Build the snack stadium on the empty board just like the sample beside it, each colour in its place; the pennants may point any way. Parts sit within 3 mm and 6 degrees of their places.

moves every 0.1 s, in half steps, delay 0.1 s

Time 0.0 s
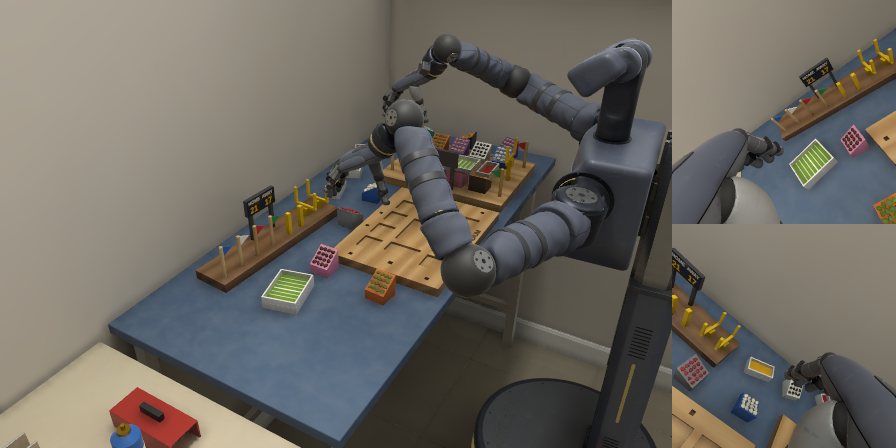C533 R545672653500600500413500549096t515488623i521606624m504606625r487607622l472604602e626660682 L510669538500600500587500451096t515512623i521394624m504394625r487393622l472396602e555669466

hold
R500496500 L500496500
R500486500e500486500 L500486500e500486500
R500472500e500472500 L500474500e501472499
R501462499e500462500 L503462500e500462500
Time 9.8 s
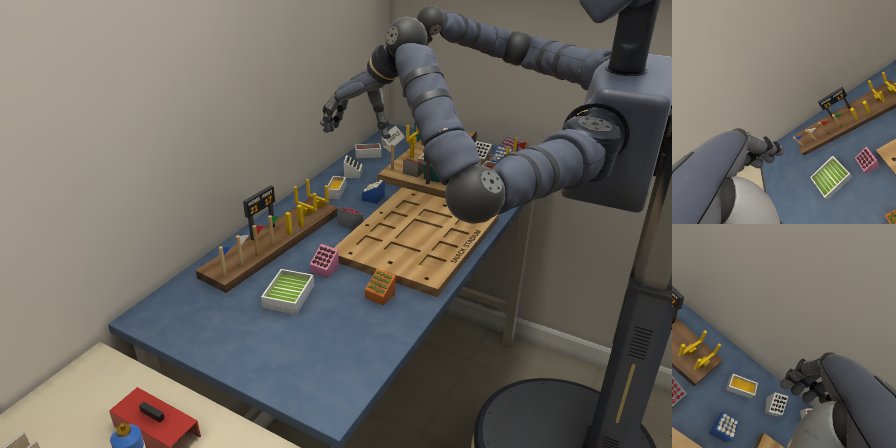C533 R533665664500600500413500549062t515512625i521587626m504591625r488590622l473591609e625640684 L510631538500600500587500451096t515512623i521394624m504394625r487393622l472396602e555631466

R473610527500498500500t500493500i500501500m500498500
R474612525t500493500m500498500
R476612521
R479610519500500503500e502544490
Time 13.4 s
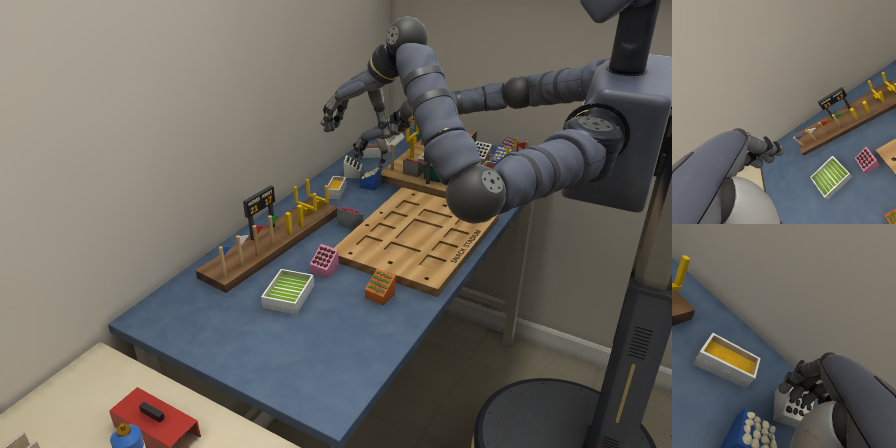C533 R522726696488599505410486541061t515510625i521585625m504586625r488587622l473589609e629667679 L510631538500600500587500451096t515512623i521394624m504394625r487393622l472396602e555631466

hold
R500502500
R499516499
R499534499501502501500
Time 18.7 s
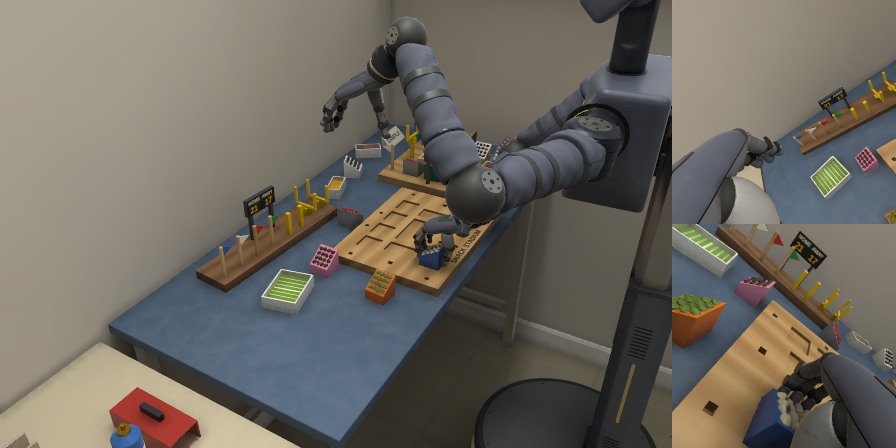C533 R556738576488599506416487552050t515513624i521578625m504578625r487579621l473574609e619696633 L510631538500600500587500451096t515512623i521394624m504394625r487393622l472396602e555631466

R500508500
hold
R501504501
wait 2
R500500500
hold
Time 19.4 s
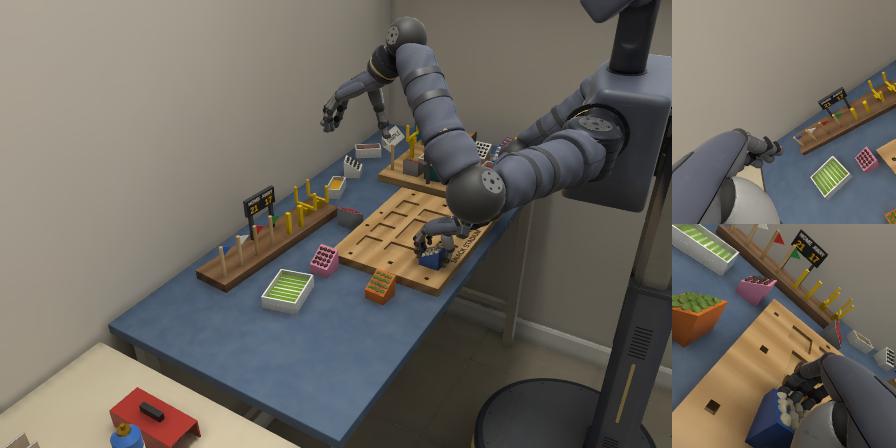C533 R556738576488599506416487552050t515513624i521578625m504578625r487579621l473574609e619697633 L510631538500600500587500451096t515512623i521394624m504394625r487393622l472396602e555631466

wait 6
Rt500510499i499494499m500496499
Rt500503500i500498500m500499500r500499500
Rt500499500i500501500m500501500r500501500l500501500
Rt500498500i500502500m500502500r500503500l500503500
Rt500497500i500504500m500504500r500504500l500504500
Rt500495500i500505500m500505500r500505500l500506500
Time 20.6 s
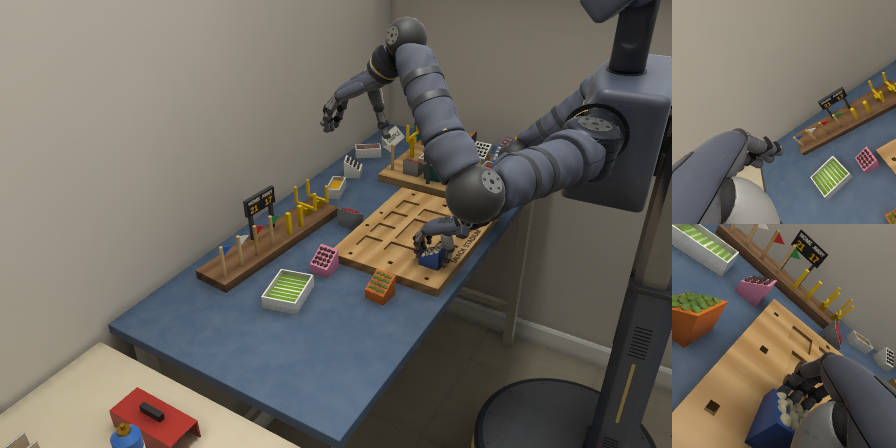C533 R556738576488599506416487552055t515511624i521581625m504581625r487582621l473577609e619697633 L510631538500600500587500451096t515512623i521394624m504394625r487393622l472396602e555631466

Rr500504500l501508500
Rm500503500
Rt500497500
Rt500497500l500502500
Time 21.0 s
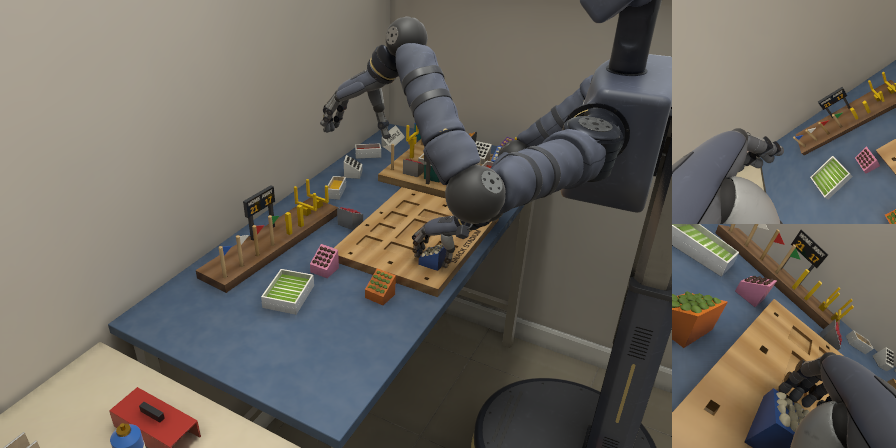C533 R556738576488599506416487552061t515508624i521584625m504585625r487585621l473587609e619696633 L510631538500600500587500451096t515512623i521394624m504394625r487393622l472396602e555631466

Rl499502500
Rl499502500
Rl499502500
Rl500501500
hold
R500494500 L503504503t500495501i500504501m500505500r500505500l500503502
R501466501 L509524510500502500500t500489501i500512501m500512500r500512500l500509505
R501430501t500501500 L516550518500506500500t500489501i500512501m500512500r500512500
R503402503t500502500e471468507 L520578522500506500500t500488500i500512500m500512500r500512500l501509504
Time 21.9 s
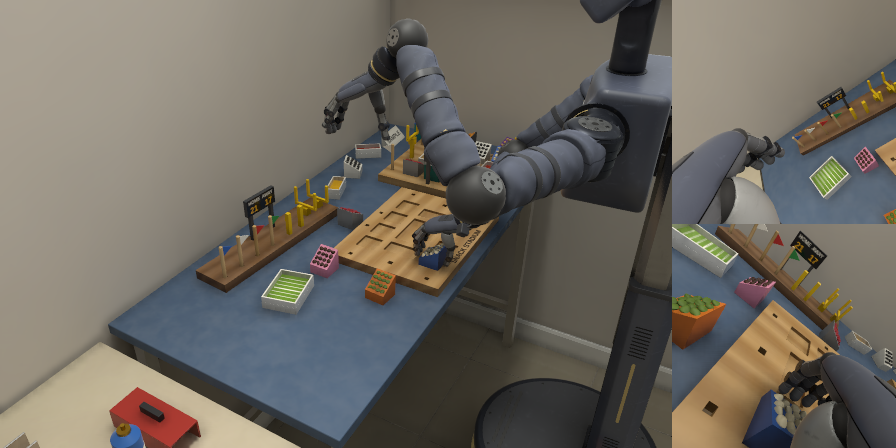C533 R556733576488599506416487552063t515506624i521584625m504585625r487585621l473587609e617695634 L511635540500600500587500450087t515505624i521403626m504402625r488401622l472401605e556632465

R504386507499500499500e449438521 L520598522500506500500t500494501i500501500m500501500r500506500
R512380519499496499500e438408542 L520608522500506500500t501479500i500509501m500505500r500505500l500505502
R519382534500494497500e443388559 L518610524500506500500t500495500i500502500m500502500
R528386547500494497500e458378570 L518610524500506500500t500482499i500510500m500507500
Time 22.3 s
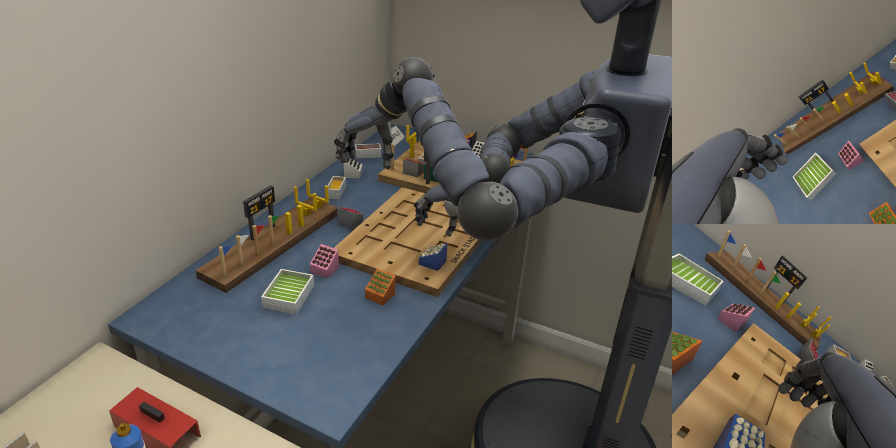C533 R558708579488599505415487550062t515508624i521584625m504585625r487585621l473587609e606677642 L516657545500600500584500446064t516489625i521411626m504409625r488410622l472408608e561637460

R535392557500492497500e476376578 L519612521500506500500t499508499i500499499m500502500
R540398566500490497500e496374586 L517612519501506501500
R544404573499488496500e519366593 L516612518501506501500
R549412579499488496500e544358603 L513612515500504500500t500505500i500498500
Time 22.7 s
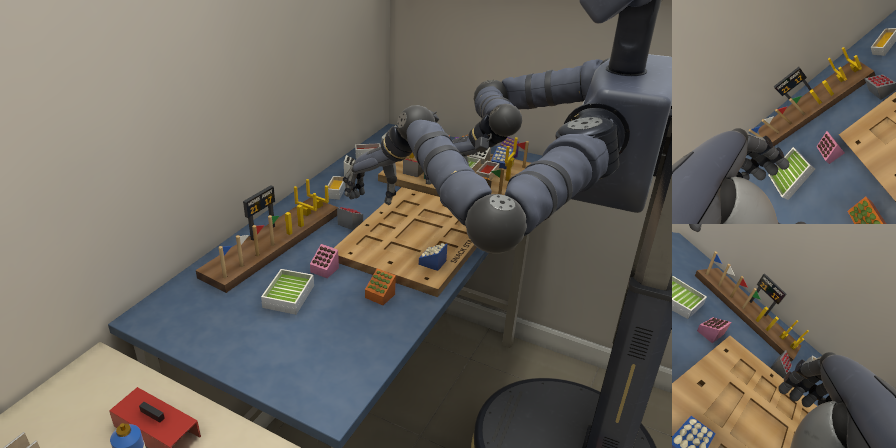C533 R566685592489599504411488545061t515508624i521584625m504585625r487585621l473587609e605649660 L519681549500600500582500442064t515492624i521413625m504412625r488411622l472410609e563641458

R552420585499488496500e571358600 L513612515500504500500
R553426590499486496500e602366599 L510612515
R557430591499486496500e623410599 L509610510500502500500
R560436594498486494500e638460592 L508600506500502500500
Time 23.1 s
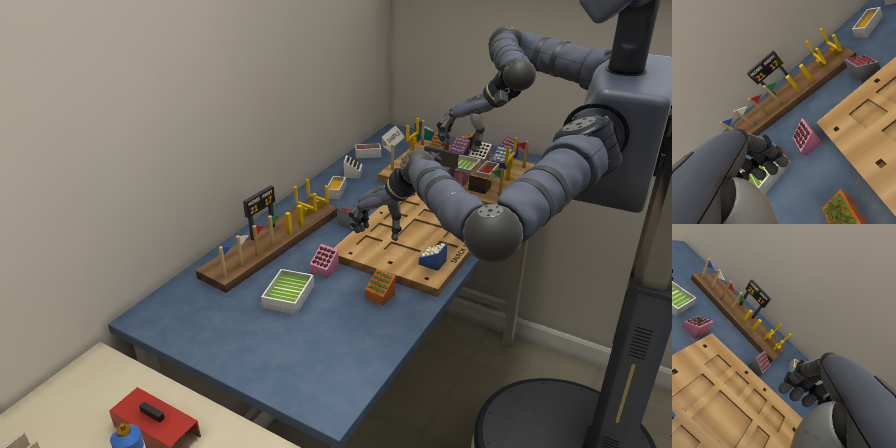C533 R579666613491600503406491534061t515508624i521584625m504585625r487585621l473587609e625623682 L522709552500600500580500440068t515495624i521412625m504412625r488411622l472410609e561648460

R559444597498484494500e648494580 L504586504
R559452600499484496500 L503570503
R561458601500484497500 L501552501
R562464603502484496500 L500526500
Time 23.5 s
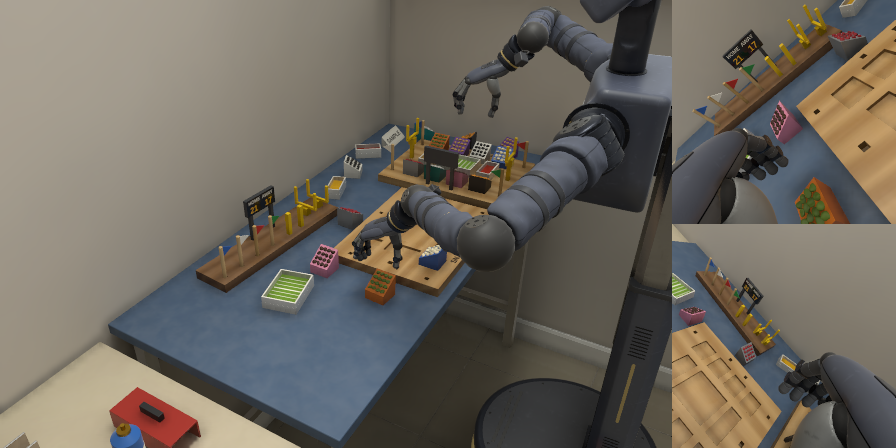C533 R592655634494600501403494523061t515508624i521584625m504585625r487585621l473587609e660625697 L523726553500600500580500439068t515495624i521412625m504412625r488411622l472410609e560654463

R566472604500484494500
R567482606499482496500
R566494607499482496500 L500500500
R563510607502484496500
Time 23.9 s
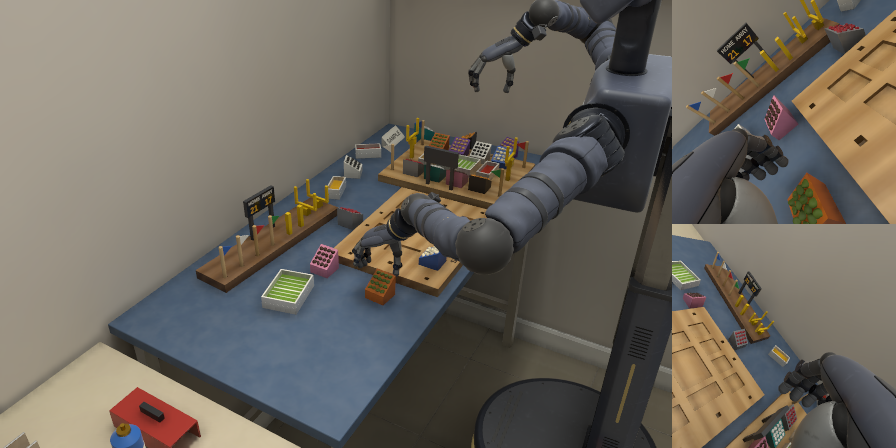C533 R605651654497600499401497511061t515508624i521584625m504585625r487585621l473587609e696632696 L523726553500600500580500440068t515495624i521412625m504412625r488411622l472410609e560654463

R559530600502484496500 L500500500
R548552581502486496500
R535566557503490497500
R521564532501494499500
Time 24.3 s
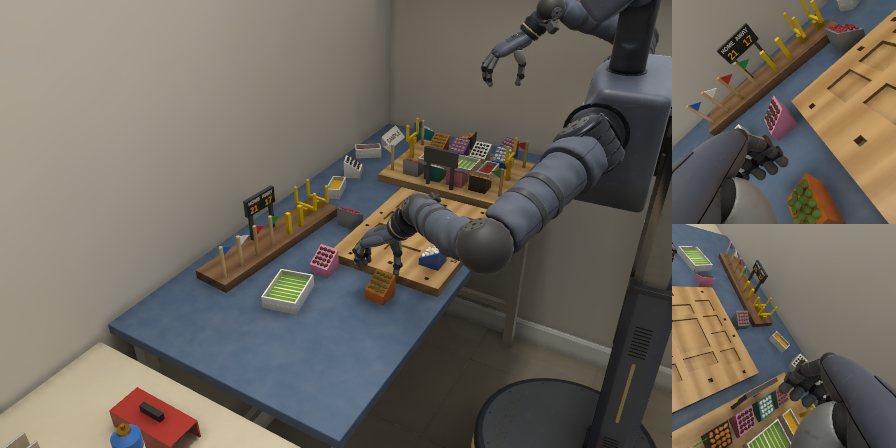C533 R617659674499600500400499500061t515508624i521584625m504585625r487585621l473587609e718635686 L523726553500600500580500440068t515495624i521412625m504412625r488411622l472410609e560654463

R508554515
R501530504
hold
hold
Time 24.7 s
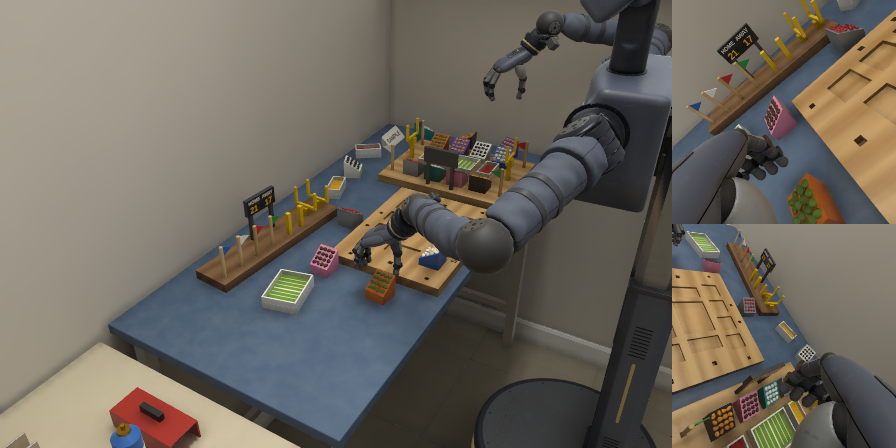C533 R619669677500600500400500499061t515508624i521584625m504585625r487585621l473587609e721635684 L522726553500600500580500440068t515495624i521412625m504412625r488411622l472410609e560654463

hold
hold
R500500500 L503514500
L503532500
L503544500
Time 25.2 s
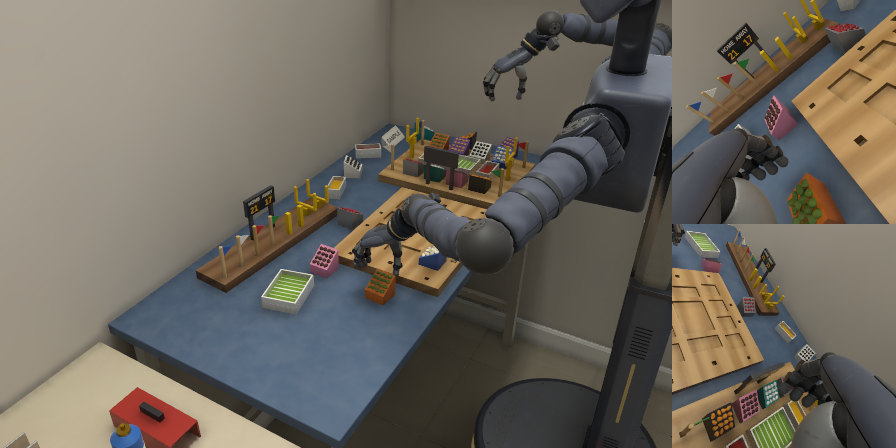C533 R619669677500600500400500499061t515508624i521584625m504585625r487585621l473587609e721635684 L523729553500600500580500440068t515495624i521412625m504412625r488411622l472410609e560655463

L500546500
L500542500
L500536500t500496500i500504500m500504500r500504500l500504500
L501528499t500488500i500512500m500512500r500512500l500511500
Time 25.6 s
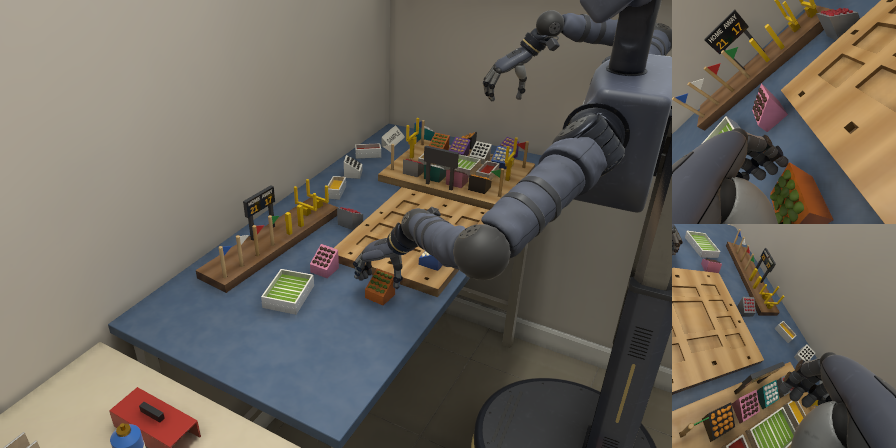C533 R619669677500600500400500499061t515508624i521584625m504585625r487585621l473587609e721635684 L523738553500600500580500439068t515495624i521412625m504412625r488411622l472410609e560660465

L501520499i500512500m500512500r500512500l500511500
L501510501t500499500i500502500m500503500r500506500l500504500
Lt501496500i500500499r500503500l500501500
Lt501490499i500502500m500499500r500501500
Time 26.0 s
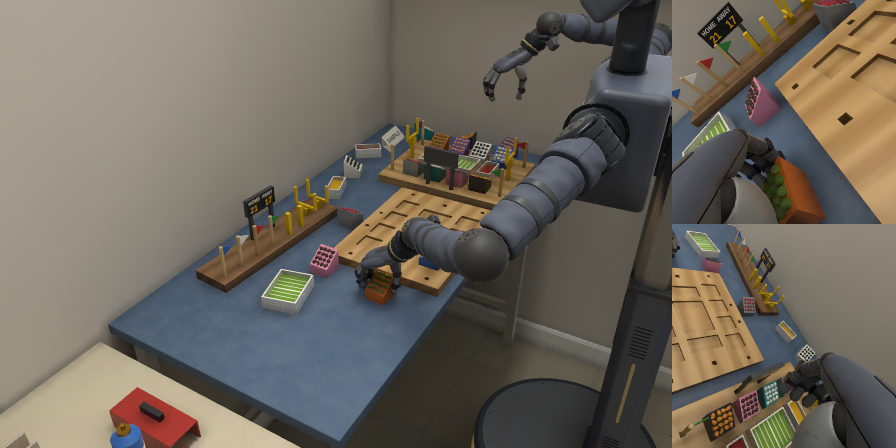C533 R619669677500600500400500499061t515508624i521584625m504585625r487585621l473587609e721635684 L523741553500600500580500439053t515488625i521420625m504420625r488421622l472420609e560661466

Lt501486498i500506499m500502499r500502500
Li500506500
Lt500486498i500510499m500506499r500503499l500504500
L499494499
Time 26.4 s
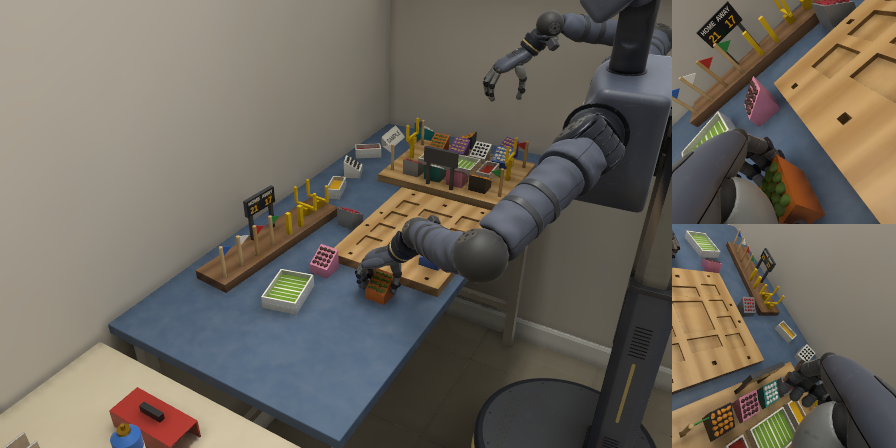C533 R619669677500600500400500499061t515508624i521584625m504585625r487585621l473587609e721635684 L523742553500600500580500439049t516484624i521420625m504420625r487421622l472421609e560661466

L500466500
L505434506500504500500
L528422531500520500500e493470495
L553428557500534500500e484478509
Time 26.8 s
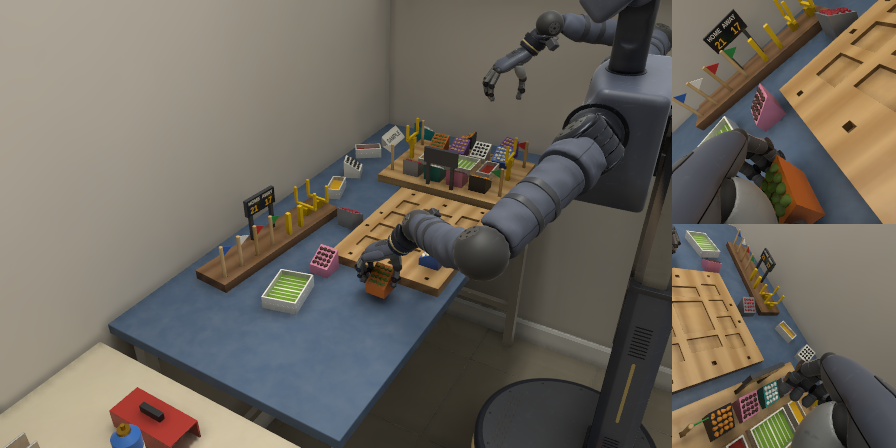C533 R619669677500600500400500499061t515508624i521584625m504585625r487585621l473587609e721635684 L526730556500600500576500435048t516485624i521421625m504422625r487422621l472425609e559656464

L569446575500544500500
L577464584500550500500
L580476587501554499500
L581480586501554499500
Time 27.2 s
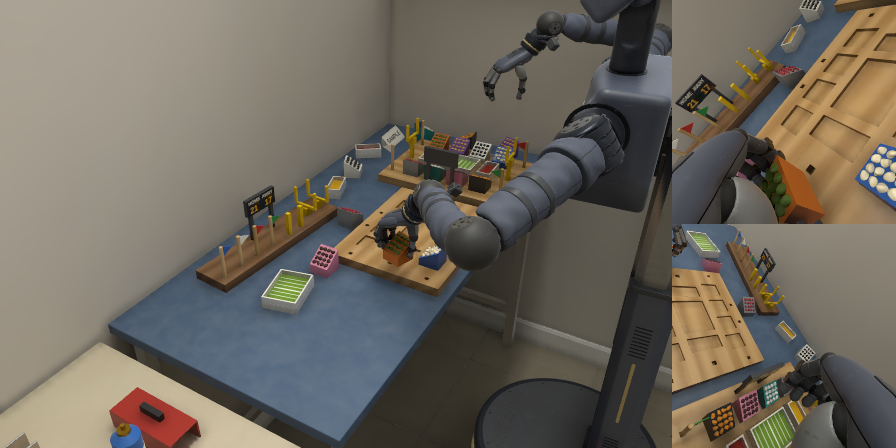C533 R619669677500600500400500499061t515508624i521584625m504585625r487585621l473587609e721635684 L540722571500600500552500414048t516485624i521421625m504422625r487422621l472425609e553658472

L581484586500552500500
L580488587500552500500e460514584
L581492588500552500500e462512593
L581494588500552500500e466510600
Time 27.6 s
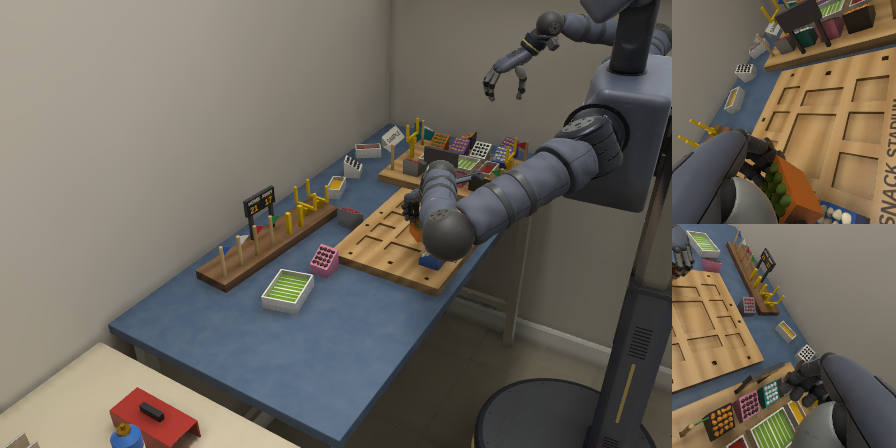C533 R619669677500600500400500499061t515508624i521584625m504585625r487585621l473587609e721635684 L557719590499600500514500401048t516485624i521421625m504422625r487422621l472425609e545661490

L583498587501554499500
L581502586501554499500
L581506586500552500500
L579514583500550500500t499486498
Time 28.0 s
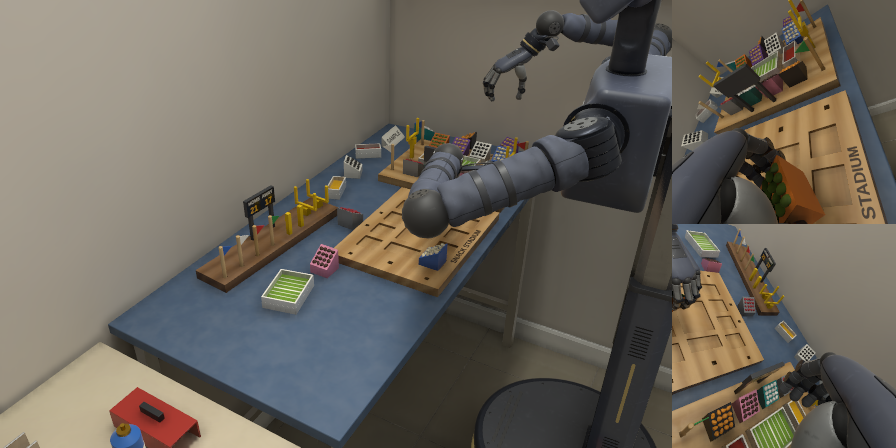C533 R619669677500600500400500499061t515508624i521584625m504585625r487585621l473587609e721635684 L576719609500600500473500404048t516485624i521421625m504422625r487422621l472425609e541664515

L568528573500544500500
L555542558500536500500
L532550533501520499500
L511550509
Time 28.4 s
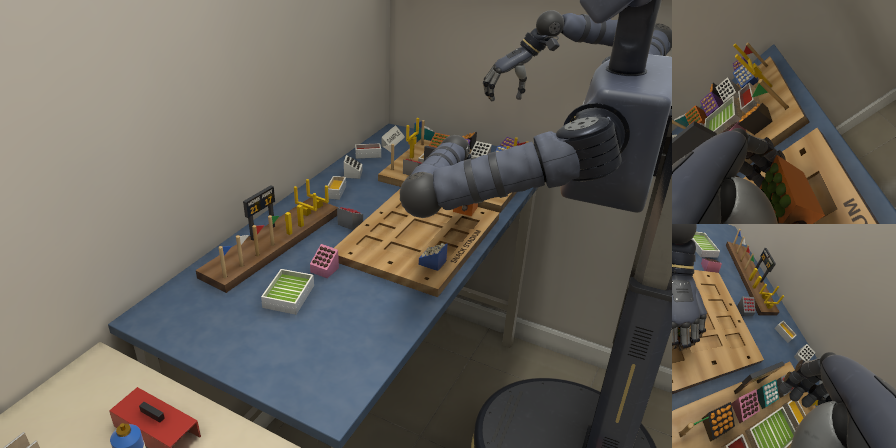C533 R619669678500600500400500499061t515508624i521584625m504585625r487585621l473587609e721635684 L590728625500600499444499417048t515485624i521421625m504421625r487422621l472425609e544668534

L500534497e506512500
L497510497
hold
hold
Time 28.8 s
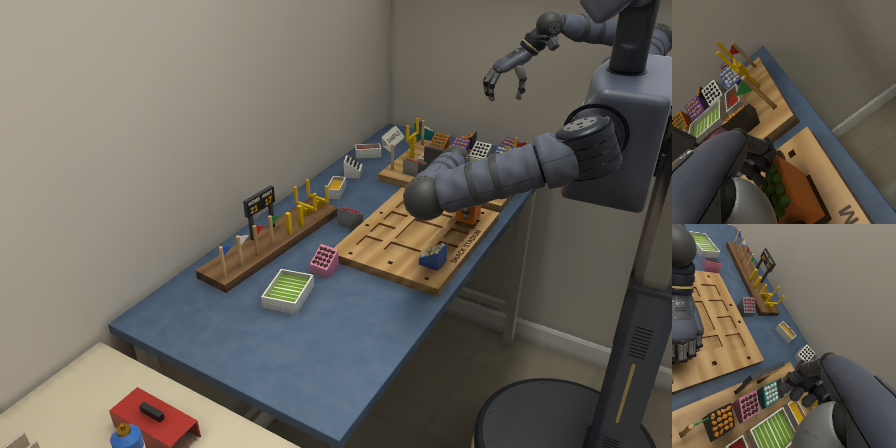C533 R619668677500600500400500499061t515508624i521584625m504585625r487585621l473587609e721635684 L590732624500600500444500417048t515485624i521421625m504421625r487422621l472425609e544670533

hold
L499504499500502500500
L499508499499504499500
L499510499
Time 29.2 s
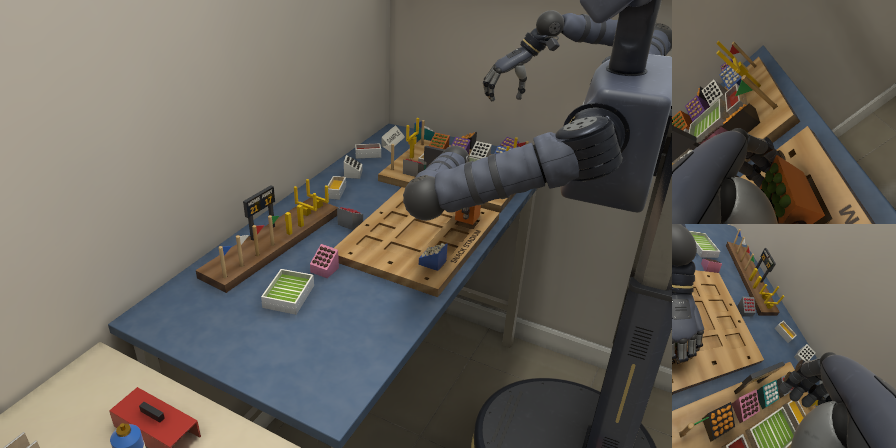C533 R619669677500600500400500499061t515508624i521584625m504585625r487585621l473587609e721635684 L590733624500600499443500418048t515485624i521421625m504421625r487422621l472425609e545670534

L500510500499502499500
L501510499
L501508499
L499508499
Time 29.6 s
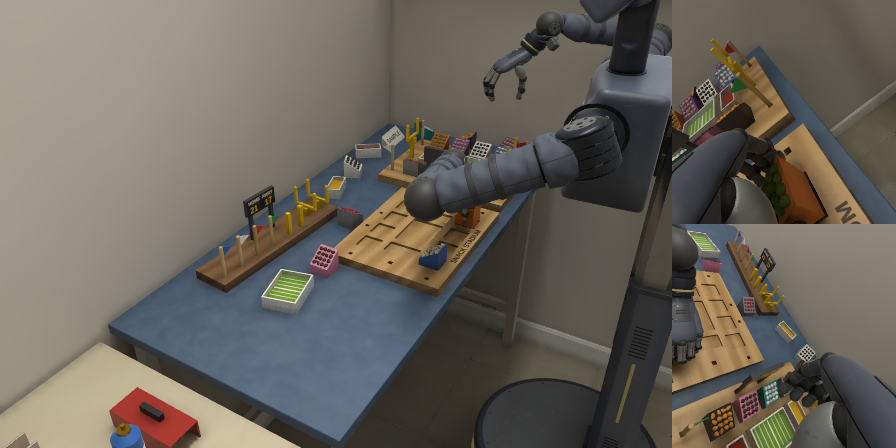C533 R619669677500600500400500499061t515508624i521584625m504585625r487585621l473587609e721635684 L590735624501600499443500418048t515485624i521421625m504421625r487422621l472425609e545671534

L499508499
L500508500
L500508500
hold
